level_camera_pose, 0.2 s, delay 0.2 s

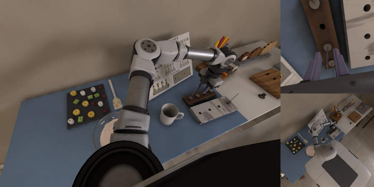R 361 515 430, -1 100 1, 34 1 -94, 25. Base. Head -22 52. Camera 605, 0 79 61, 100 0 0
R590629357499600501534501406025 B500500500 E500500

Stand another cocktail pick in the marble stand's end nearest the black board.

R590629357499600501534501406000
